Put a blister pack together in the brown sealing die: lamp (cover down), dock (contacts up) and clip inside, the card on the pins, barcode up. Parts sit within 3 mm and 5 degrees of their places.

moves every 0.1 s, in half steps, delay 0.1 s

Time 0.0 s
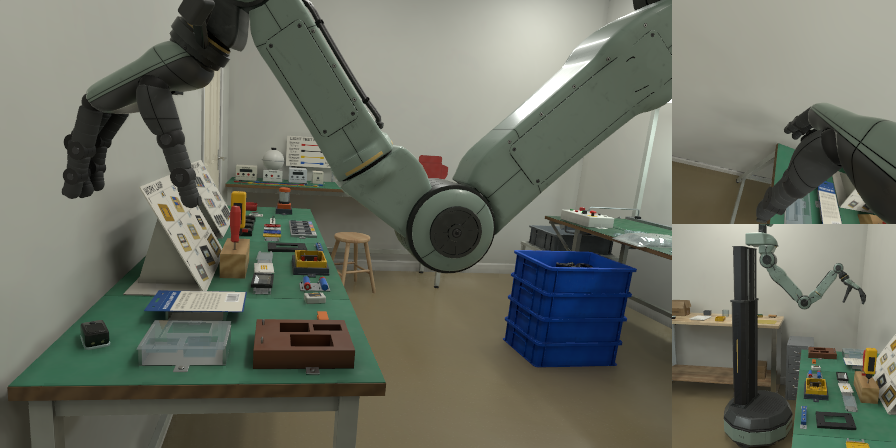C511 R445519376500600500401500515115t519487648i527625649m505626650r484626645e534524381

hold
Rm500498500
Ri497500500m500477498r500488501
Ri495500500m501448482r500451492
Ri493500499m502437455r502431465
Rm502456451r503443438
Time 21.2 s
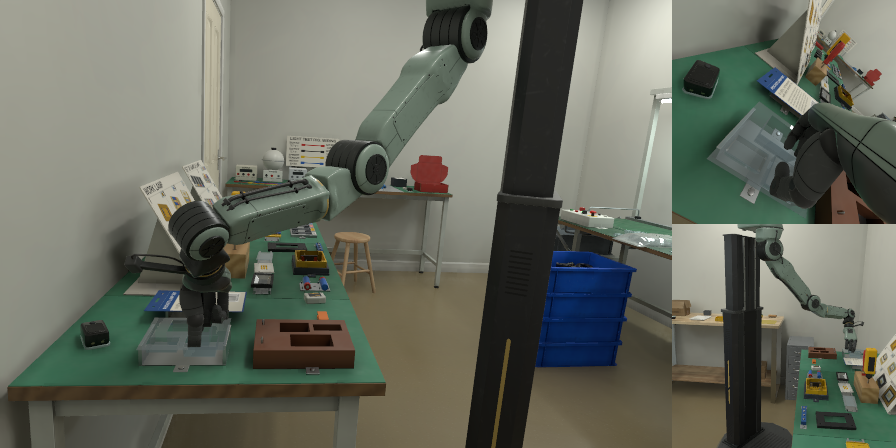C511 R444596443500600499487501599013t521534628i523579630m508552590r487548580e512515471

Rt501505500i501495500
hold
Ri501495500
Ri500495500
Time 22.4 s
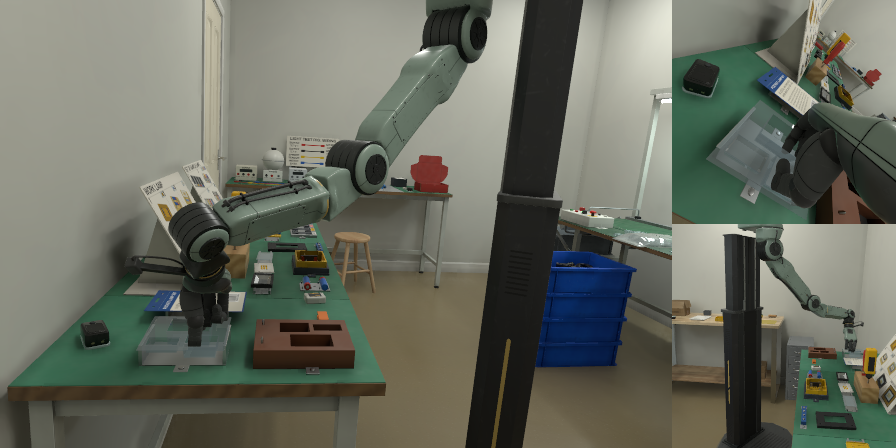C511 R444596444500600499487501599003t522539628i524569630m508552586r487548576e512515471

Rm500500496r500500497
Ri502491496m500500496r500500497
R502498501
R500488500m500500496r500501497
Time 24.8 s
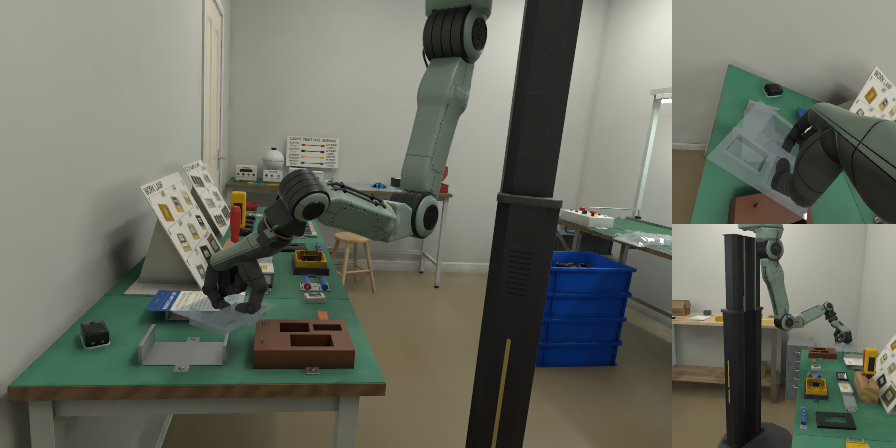C511 R460583446500600501407500537003t522539628i525569631m508554576r486552567e547541501

R517500504498464499500
R517500504499464502500
R519500503499464502500
R519500503498464499500
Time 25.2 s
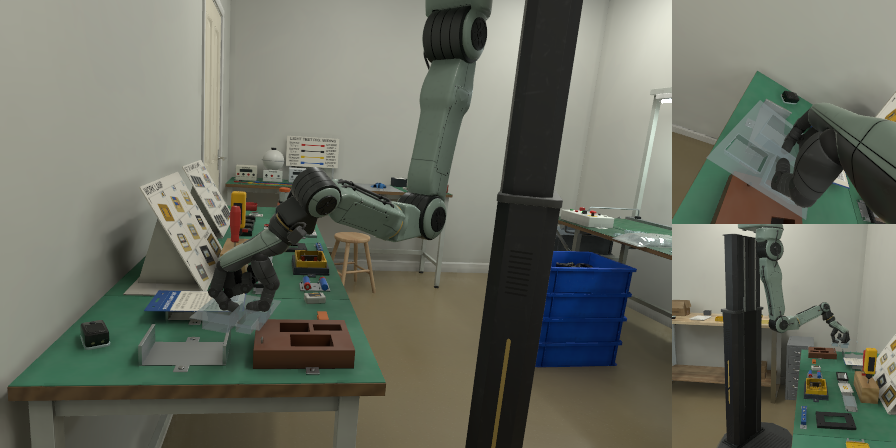C511 R464583447500600500400500509003t522539628i525569631m508554576r486552567e553543509

R518500505498464499500
R518500505500464500500
R519500503500464500500
R518500502498464499500
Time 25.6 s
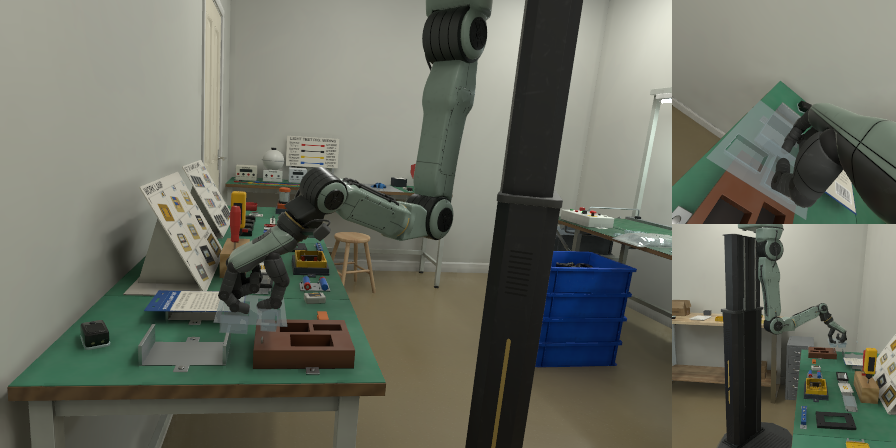C511 R468583448500600501402500481003t522539628i525569631m508554576r486552567e559544515

R518500502498464499500
R517500504500464500500
R518500505500464500500
R518500505500464500500
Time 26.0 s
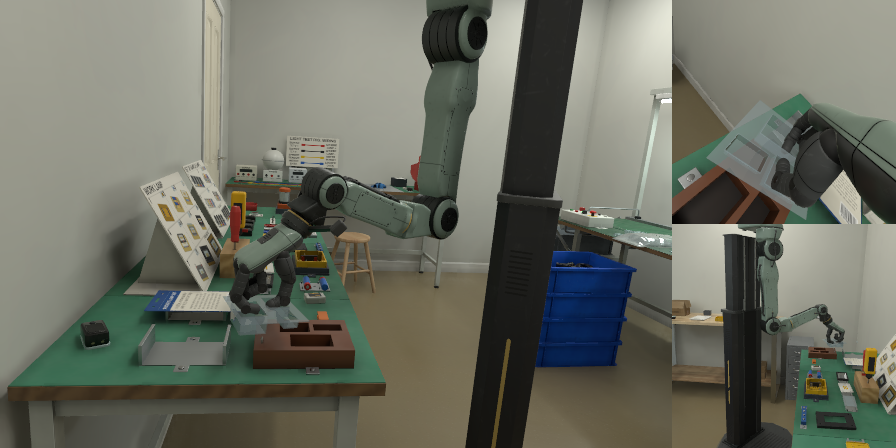C511 R472583449500600501411500454003t522539628i525569631m508554576r486552567e562544519

R517498504498464499500
R519500503498464499500
R519502503500464500500
R519500503501464498500
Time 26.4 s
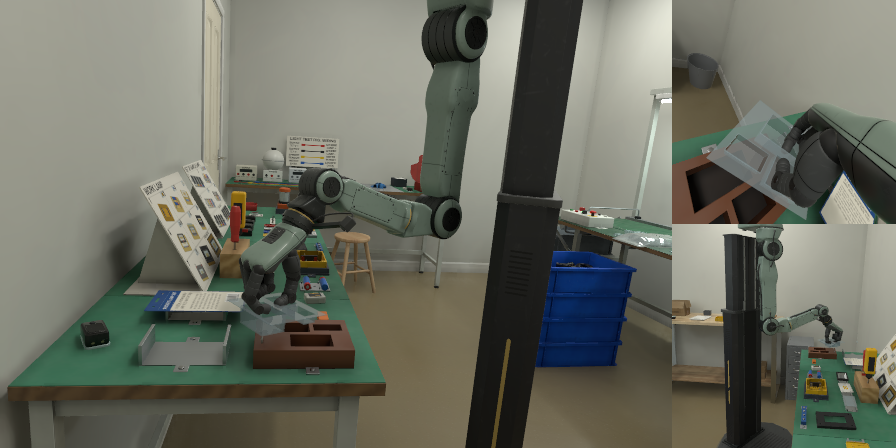C511 R476583450500600500427500431003t522539628i525569631m508554576r486552567e565544520

R517500504501464498500
R517500504498464499500
R519500503498464499500
R519500503501464498500
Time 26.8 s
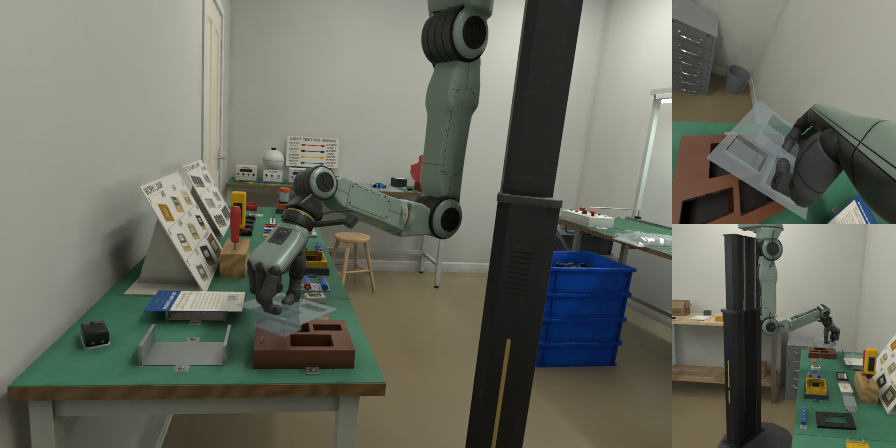C511 R480583450500600501447500415003t522539628i525569631m508554576r486552567e564544520

R517500504501464498500
R517500504500464500500
R517500504500464500500
R518506502501464498500
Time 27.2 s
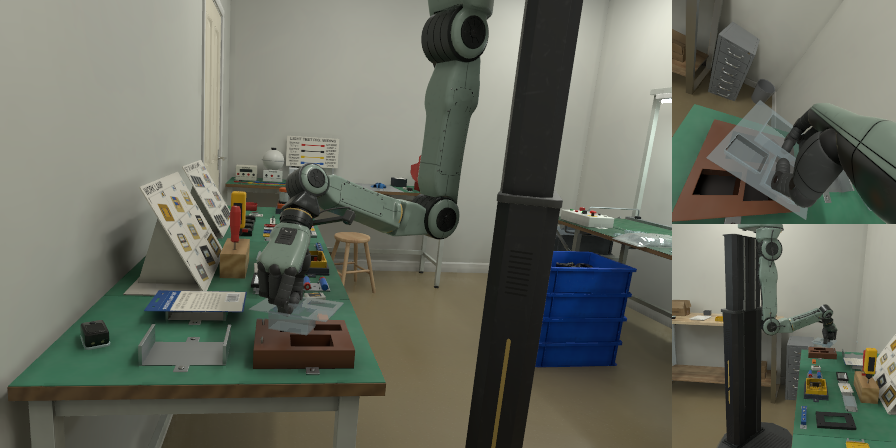C511 R484583451499600501476500403003t522539628i525569631m508554576r486552567e562544519

R518512502499464497500
R515514503499468497500
R512512503501474498500
R508508503500482500500
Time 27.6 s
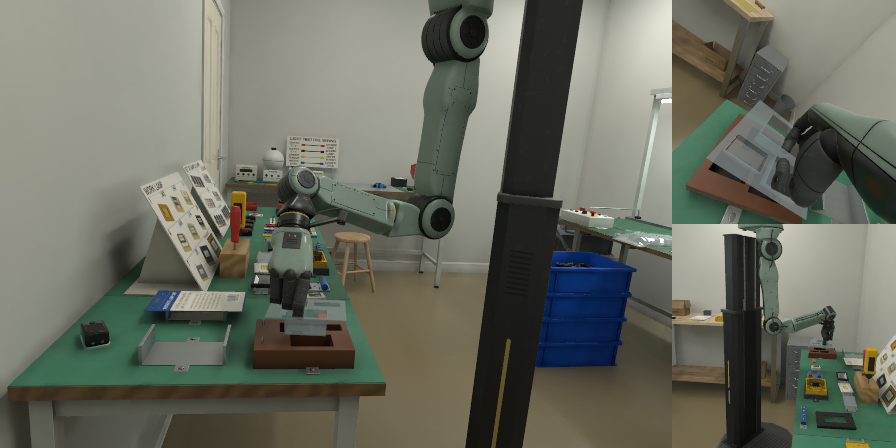C511 R488585452500600500503500400003t522539628i525569631m508554576r486552567e559544518

R506506502500490500500
hold
R502500501501498498500
R500500500
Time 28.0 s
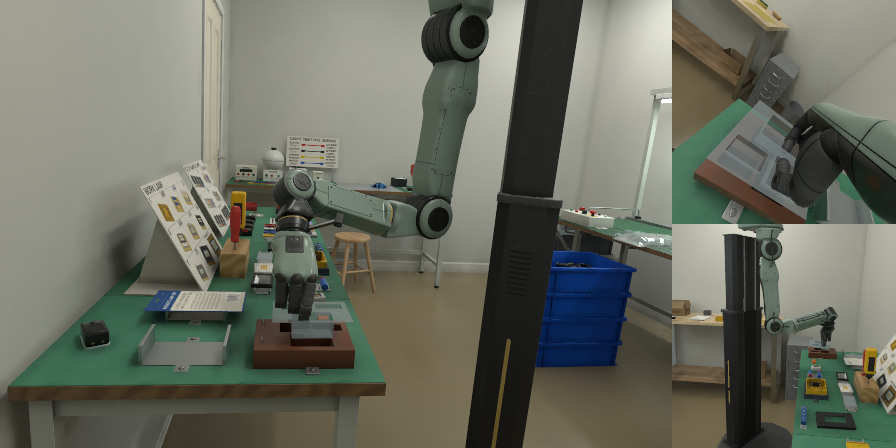C511 R490587452500600500512501401003t522539628i525569631m508554576r486552567e558544517

Rt502508497i501491494
hold
hold
R500502500502500501500
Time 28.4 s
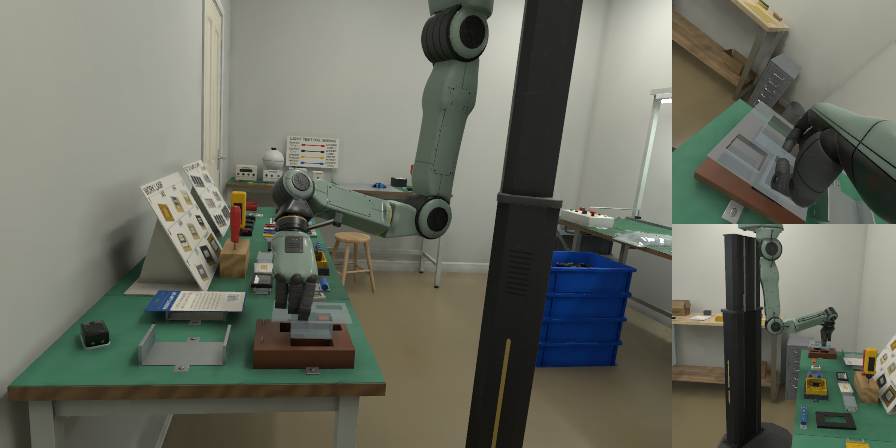C511 R490587452500600501513501401003t523539628i524569631m508554576r486552567e557544517

R500506500505500503500
R501508498505500503500
R501508498506500502500
R501510498506500502500
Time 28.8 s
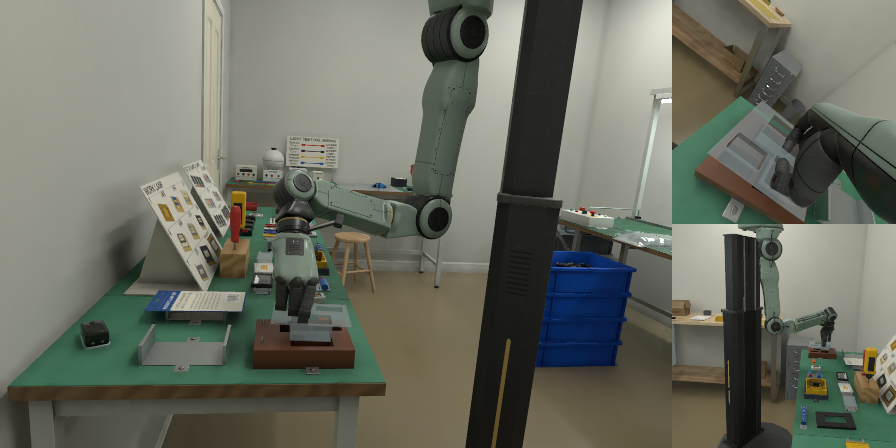C511 R490588452499600503513503401003t523539628i524569631m508554576r486552567e558544517

R501512498505500503500
R500516500
R500520500
R502532501
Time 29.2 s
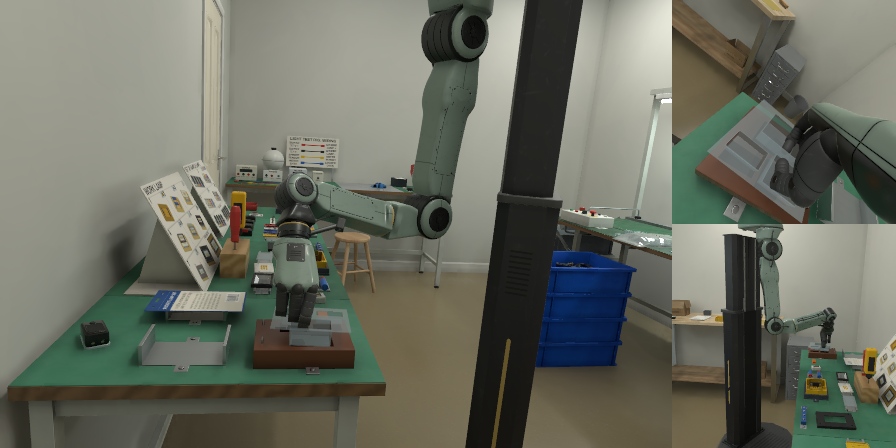C511 R490590452497600507513507401004t524538629i525568630m508554576r486552567e558544517

R502544501t499510496i501493497
R501552503
R502558501
hold
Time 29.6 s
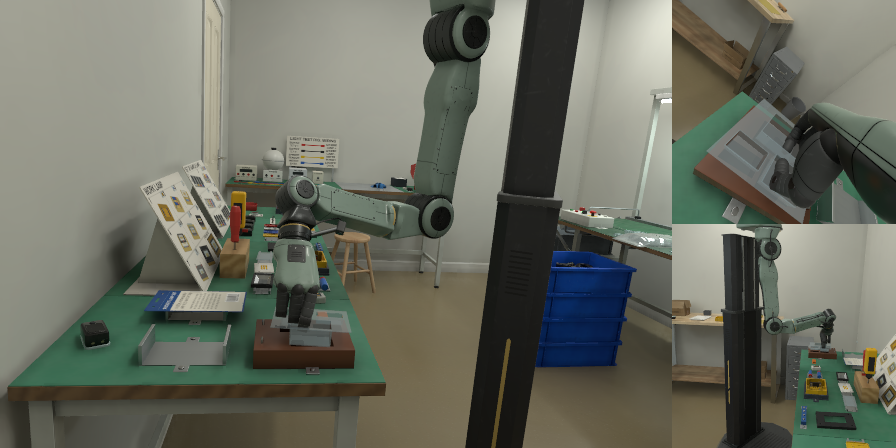C511 R490591452496600504513504401004t524538628i525568629m508554576r486552567e558543517

R500552500
hold
hold
R498536499
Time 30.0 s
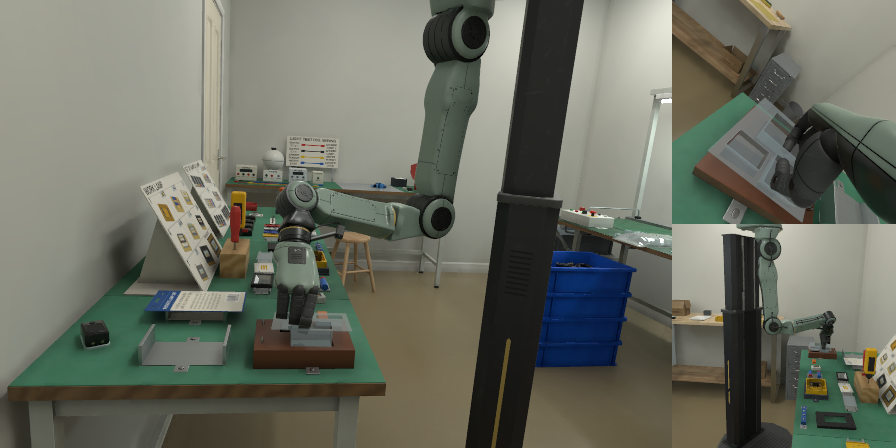C511 R490592452496600498514499401004t523539628i524569630m508554576r486552567e559544518

R498524499
R499508497
R500490500
R500482500
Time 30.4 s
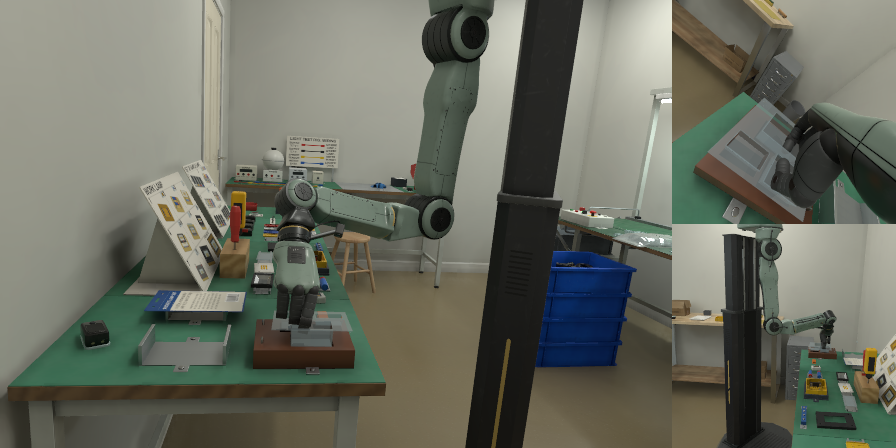C511 R490591452497600501514502401004t523539628i524569630m508554576r486552567e559544517

R500478500
R502486501
R500494500503502499500
hold
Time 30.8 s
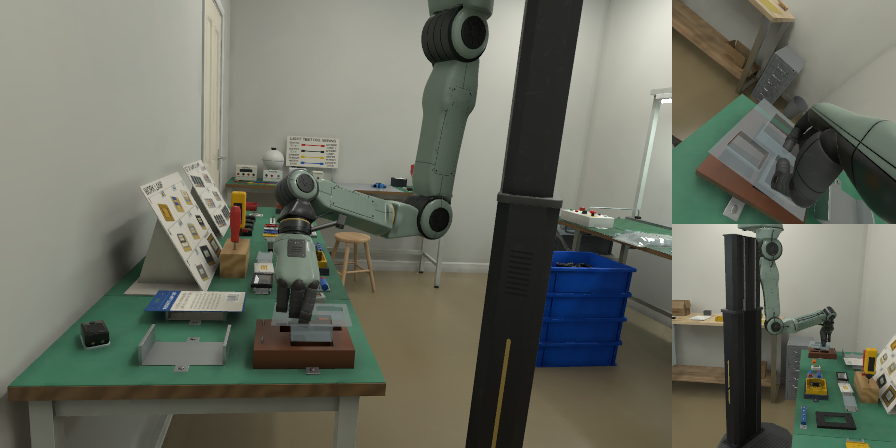C511 R490588452497600507513507401004t523539628i524569631m508554576r486552567e558544517

hold
hold
hold
R500502500502498501500
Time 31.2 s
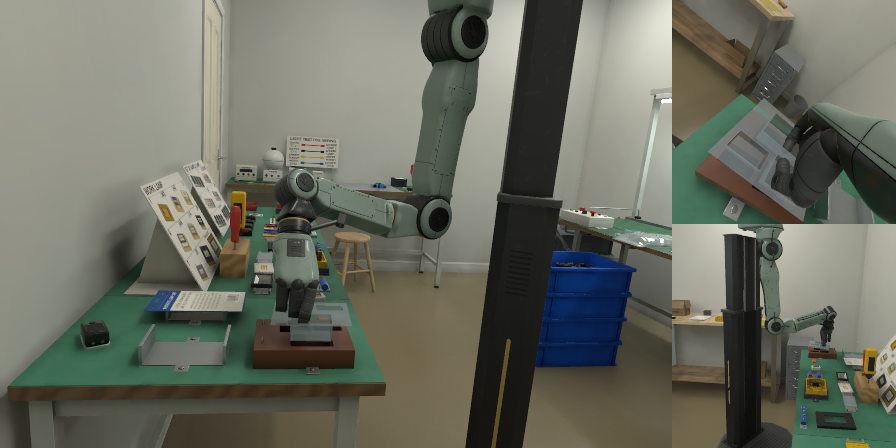C511 R490588452497600507512508401004t523539628i524569631m508554576r486552567e557544517

R500502500502496501500
R500502500
R500504500502498501500
R500504500502496501500
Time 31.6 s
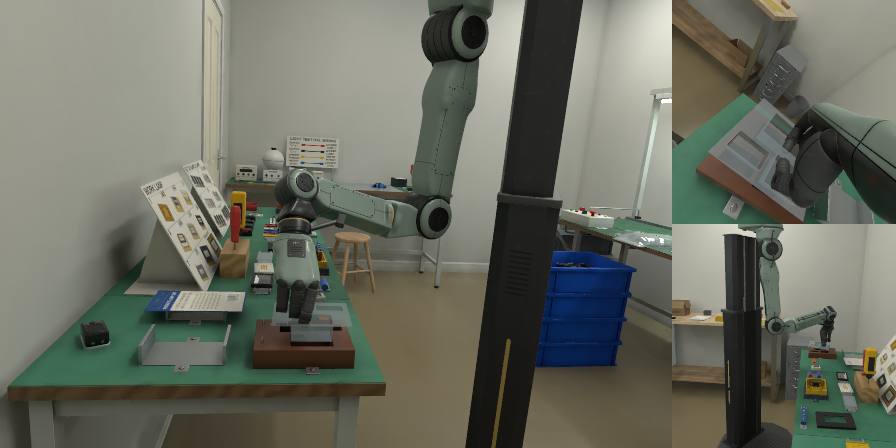C511 R490588452496600508514509401004t523539628i524569631m508554576r486552567e557544516

R500502500502496501500
R500502500502496501500
hold
R500502500502498501500
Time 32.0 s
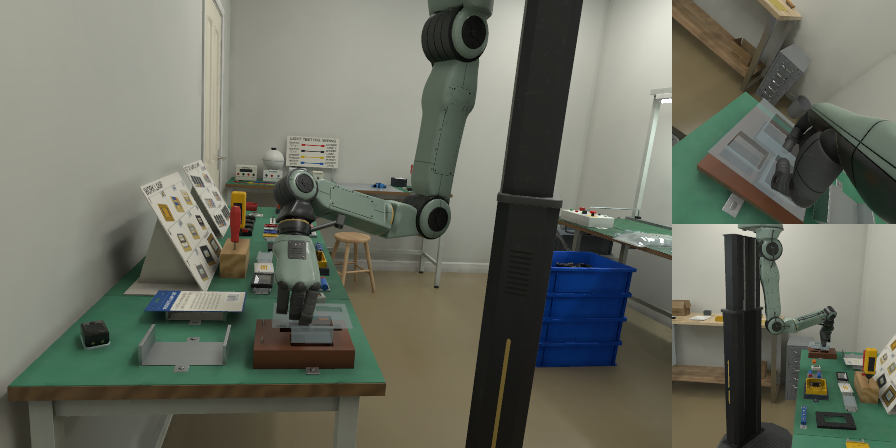C511 R490589452495599509517510402004t523539628i524569631m508554576r486552567e557544516

R499502502502498501500
hold
hold
hold
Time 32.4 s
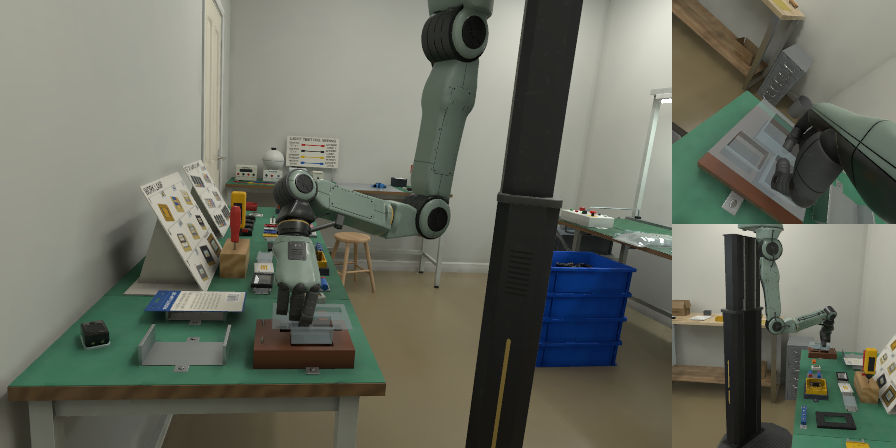C511 R489589452495599510518511402004t523539628i524569631m508554576r486552567e556544516

R502504501500498500500
R502506501
R500508500
R500510500
R500510500
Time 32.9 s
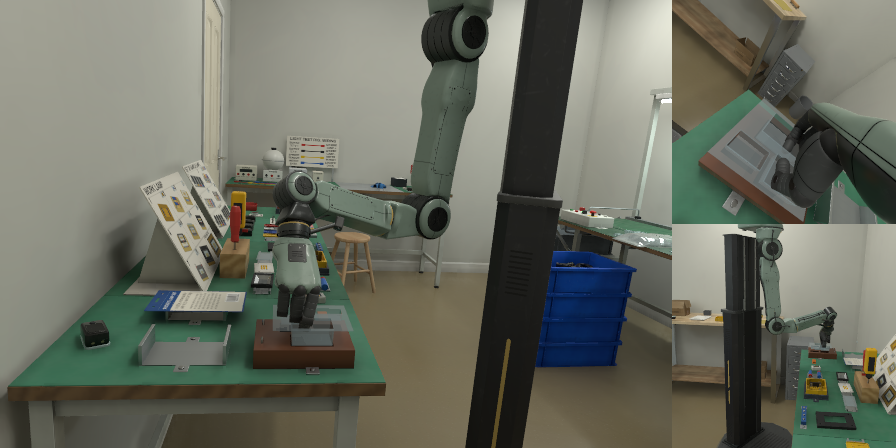C511 R490590452495599510519511402004t523539628i524569631m508554576r486552567e556544516

R500508500
R500506500
hold
hold
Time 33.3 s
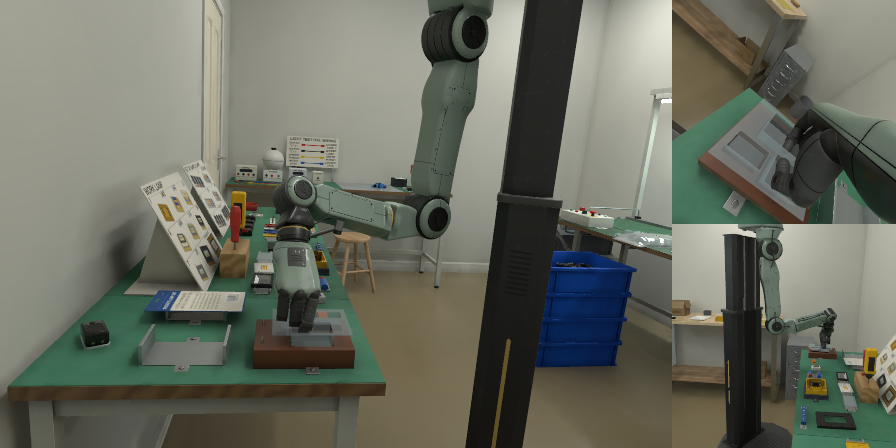C511 R490592452494599510519511402004t523539628i524569631m508554576r486552567e557544516

R500498500498500499500
hold
hold
R500508500
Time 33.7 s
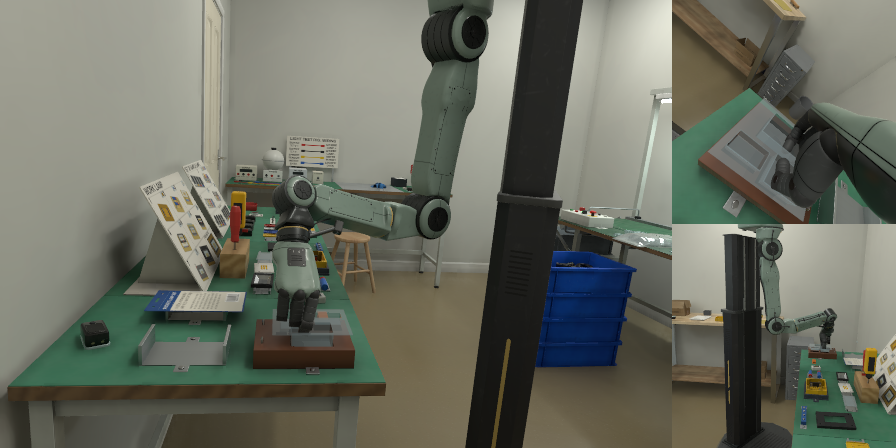C511 R490592452495599510519510402004t523539628i524569631m508554576r486552567e557544516

R500516500
R500522500
R500524500
R500520500
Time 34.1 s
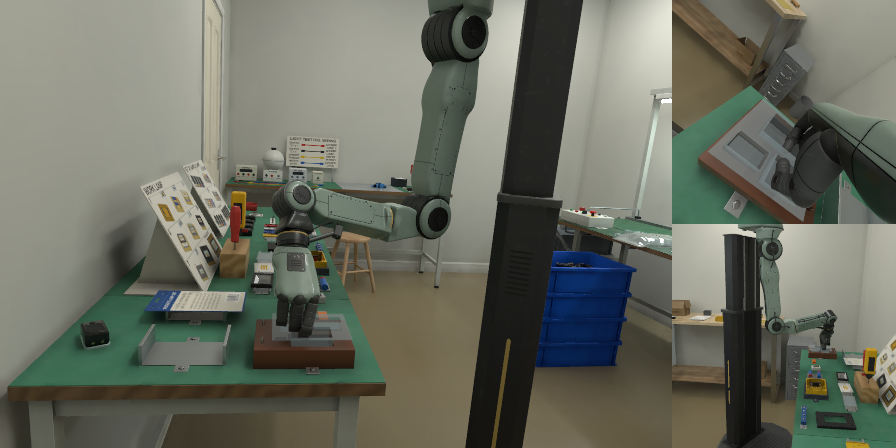C511 R489594452495599510519510402004t523539628i524569631m508554576r486552567e557544516

R500514500
R500508500
R500504500
hold
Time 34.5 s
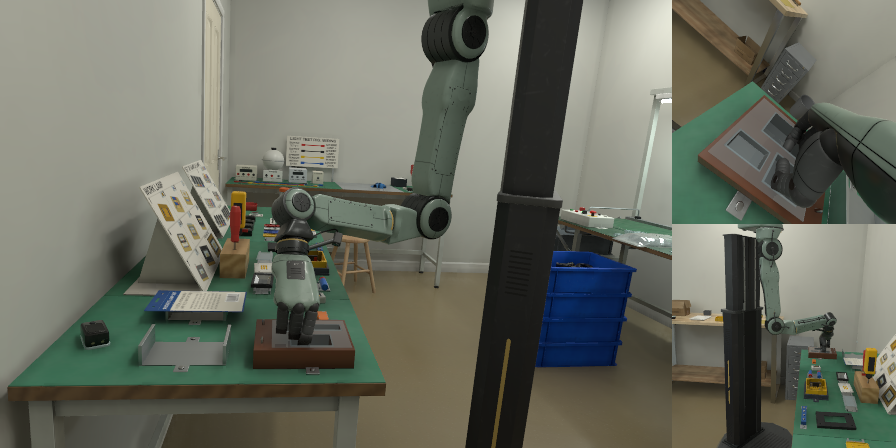C511 R490598452495599510519510402004t523539628i524569630m508554576r486552567e557544516

hold
Rt500504498i501495498
Rt500501500i500499500
Rt500499500i500501500
hold
Rt500498500i500502500
Ri500502500
Rt500495500i499505500
Rt500494500i499506500
Rt500494500i499507501
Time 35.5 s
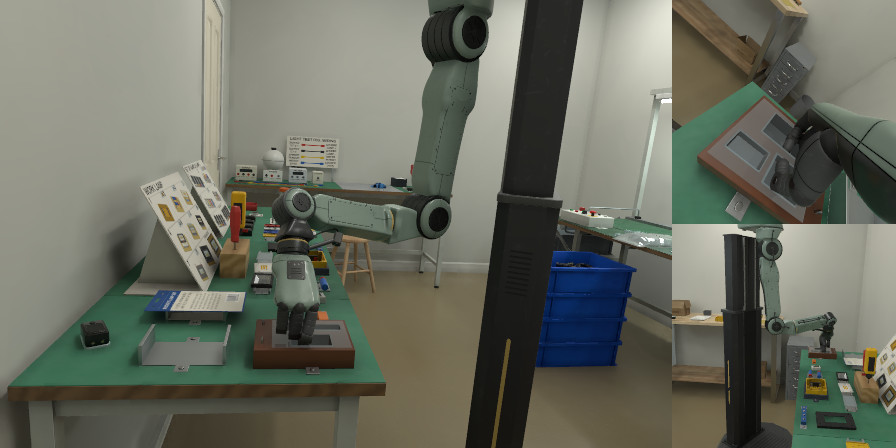C511 R490598452495599510519511402005t523538628i524570629m508554576r486552567e557544516

Rt500494500i499507502
R501508503t500494500i499507502
Rt500493501i499507502
Rt500497502i500501501m500498513r500496512
Rt500501501i501497499m500498510r500497509
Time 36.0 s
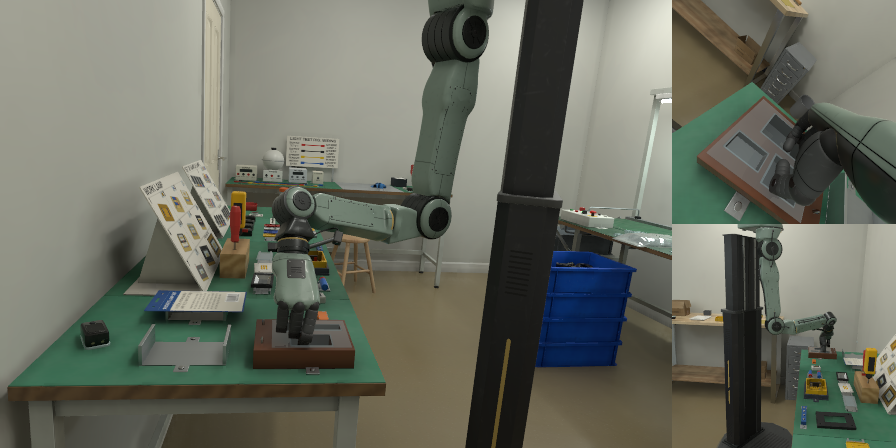C511 R490597452494599510519511402008t523536626i524572629m508554576r486552568e557544516

Rt500505499i501494498m500500503r500499503
R501502503t500504499i500496499m500500498r500501498
R502486501t500496501i499507501m500500501r500500501
R490466501498504499500t500489502i498516502m500499504r500499505
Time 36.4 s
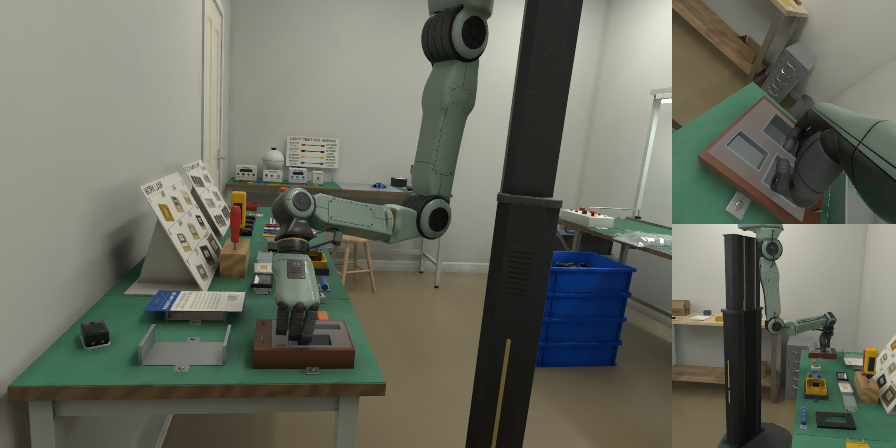C511 R490598452495599510519511402004t523538627i525569628m508552583r486549574e557544516

R470448502498510499500t500488503i498518502m500499504r500499505
R443454503498518499500t499490502i498512501m500501504
R413478504498528499500t499496500
R396496504496534499500
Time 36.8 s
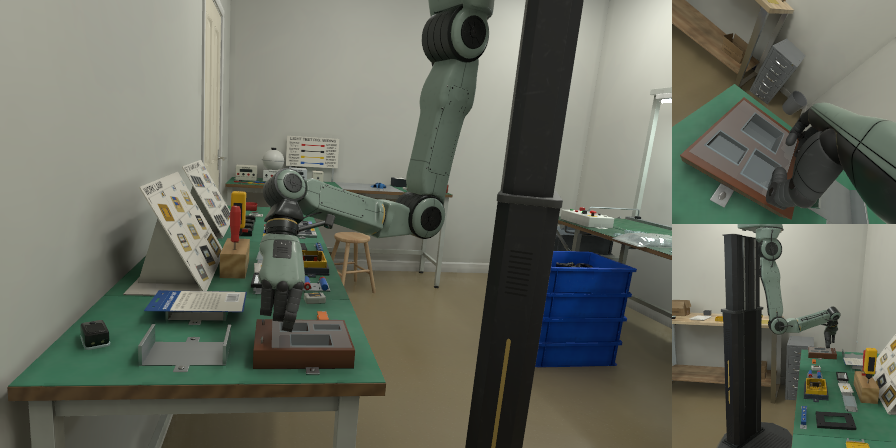C511 R480588453496600509508509401027t522524630i522588631m508552589r486548579e553543514

R390500506496534499500t500500499
R392500507496534499500
R393498505494536501500
R393498505495536504500
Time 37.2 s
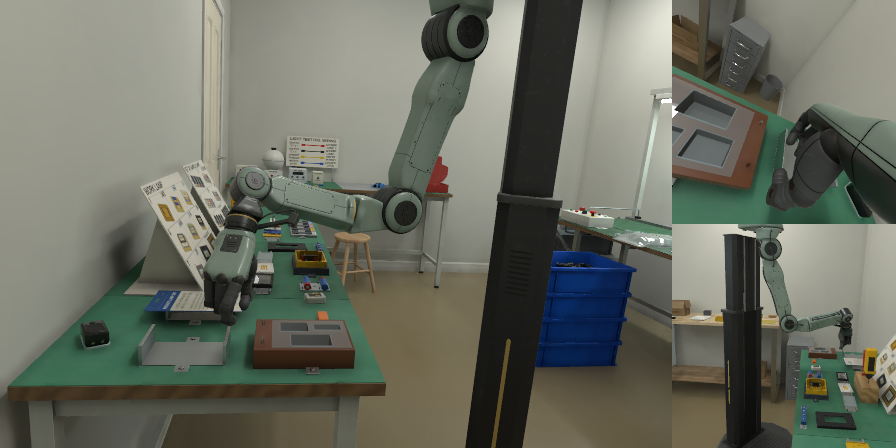C511 R456588454501600506482506402028t522524629i522589631m508553590r486548579e539540511

R393500505497536505500
R393500505495536504500
R393500505495536504500
R393500505497536505500
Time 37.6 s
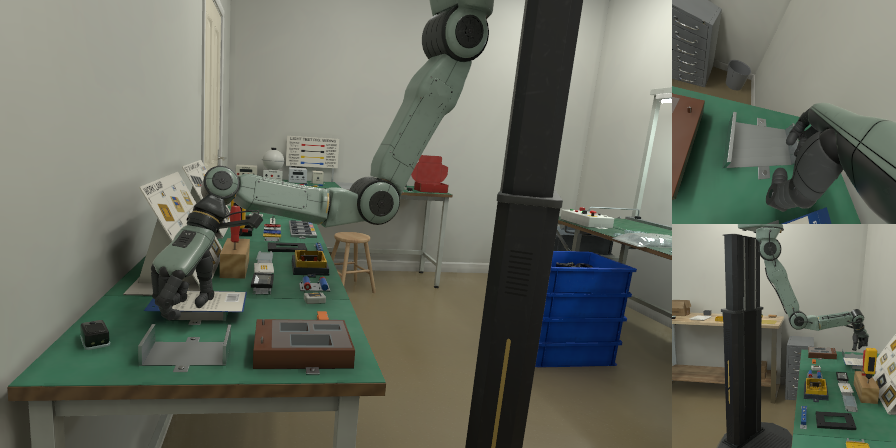C511 R436588454501600503459503409028t522524629i522589631m508553590r486548579e525535508

R393500505497536505500
R393498505497534505500
R396498504497534505500
R404502503497532505500
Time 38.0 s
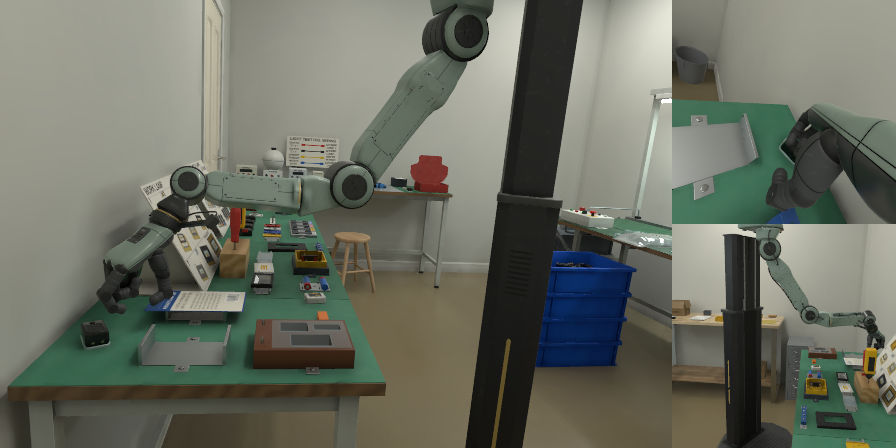C511 R409588456500600500434500425028t522524629i522589631m508553590r486548579e510527505

R418508503497528505500
R440510503498522506500
R466510501498512506500
R484510499499506504500
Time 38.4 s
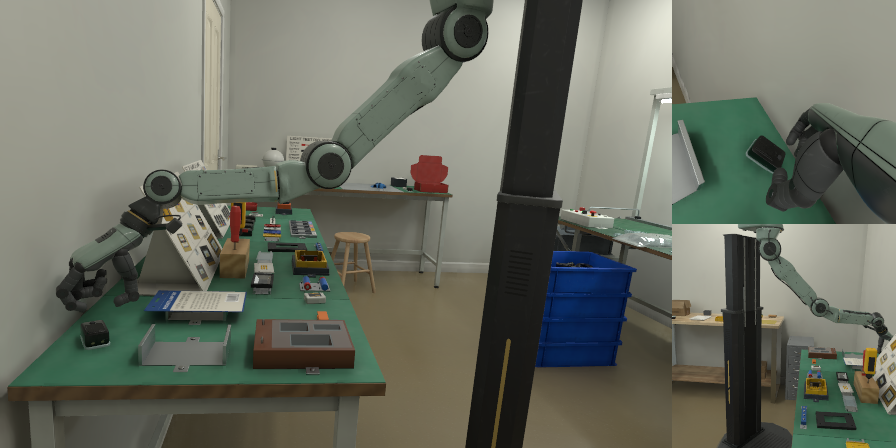C511 R392590456498600497421497439028t522524629i522589631m508553590r486548579e497516502

hold
hold
R500500500
hold
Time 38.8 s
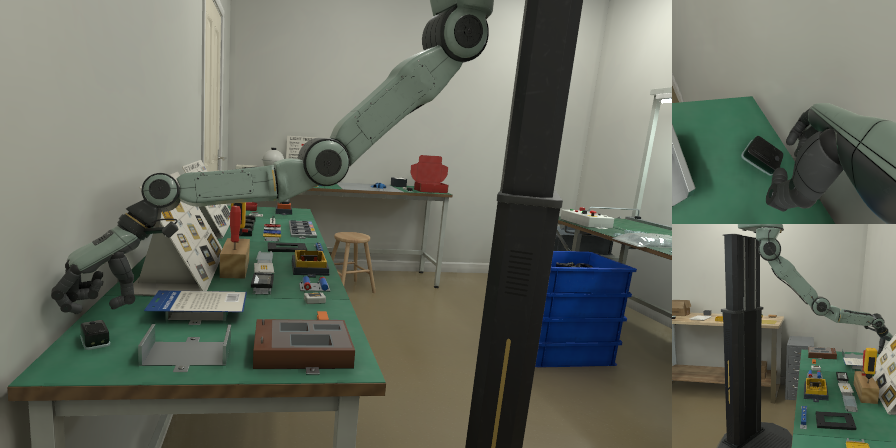C511 R391591456497600497420496441028t522524629i522589631m508553590r486548579e495515502

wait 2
R502506489
R505514479
R505526475500502500500
R504534476
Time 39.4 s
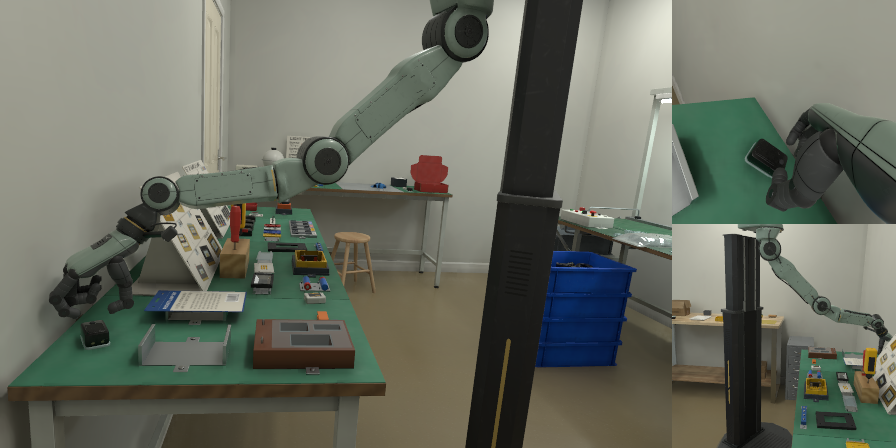C511 R392593453497600497420496441028t522524629i522589631m508553590r486548579e495514500

R503530485502502501500
R501520496
R502510501500500500500
hold
